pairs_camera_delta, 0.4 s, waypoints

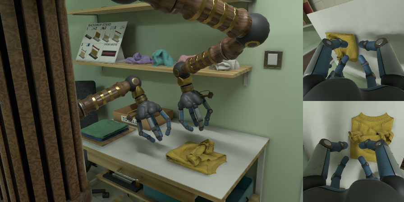R 229 119 1261, 31 93 20, -94 33 -5, 55, tips 0 -37 179, 37 0 179, 0 37 179, -37 0 178. L 39 167 1241, 45 89 2, -89 45 10, 54, tips 0 37 179, 37 0 179, 0 -37 179, -37 0 179. Base. Camera 617, -4 -96 -28

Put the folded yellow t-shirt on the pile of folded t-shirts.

R: position x=-76 y=+27 z=+74 rotation rx=-16.7 ry=+6.5 rz=-13.4 grip=+1 thumb thumb_x=+0 thumb_y=+0 thumb_z=+0 index index_x=+0 index_y=+0 index_z=+0 middle middle_x=+0 middle_y=+0 middle_z=+0 ring ring_x=+0 ring_y=+0 ring_z=+0 | L: position x=-1 y=+28 z=+12 rotation rx=-14.3 ry=-1.4 rz=-6.8 grip=+1 thumb thumb_x=+0 thumb_y=+0 thumb_z=+0 index index_x=+0 index_y=+0 index_z=+0 middle middle_x=+0 middle_y=+0 middle_z=+0 ring ring_x=+0 ring_y=+0 ring_z=+0 | base forward=+0 left=+0 turn_left=+0.0
